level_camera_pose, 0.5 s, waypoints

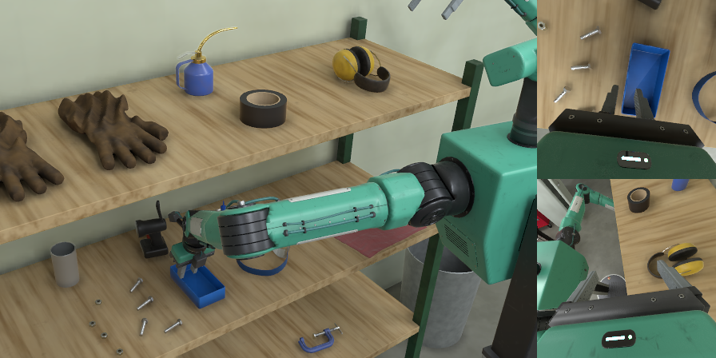R 449 458 1701, -58 68 -45, -56 7 82, 110. L -178 1108 1371, -21 94 28, 81 1 58, 30. Camera 2085, 2 51 86, 100 -4 0
R612615675442568455444507582110 L456777593479594528581501558030

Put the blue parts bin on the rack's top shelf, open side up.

R612615675442568455444506582110 L455781594479594527581501558022
